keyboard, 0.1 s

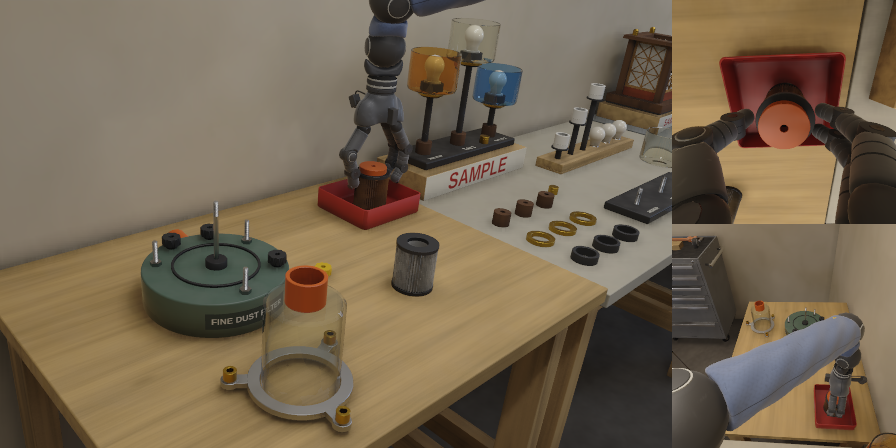R 112 483 1275, 1 100 0, 80 0 60, 79, tips 0 -51 177, 15 50 178, -15 50 178. Camera 1345, 3 43 90, 100 -7 0

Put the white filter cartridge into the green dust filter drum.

> r15
